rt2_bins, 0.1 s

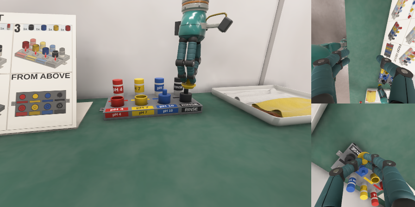R 557 -189 931, -1 -1 -100, -71 70 0, 2, tips 0 -10 146, 12 9 147, -12 10 146. L 370 249 1152, 0 1 -100, 100 -1 0, 64, tips 0 41 145, 12 -40 147, -12 -40 147. Base. Head -12 20. Camera 193 -19 999, 92 -20 -34, -21 -98 0

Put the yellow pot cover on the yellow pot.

0 134 138 129 127 127 128 255 128 128 128 128 128 128 128 128 128 128 128 128 128 128 128 124 128 128 128 128 128 128 128 128 128 128 128 128 128 128
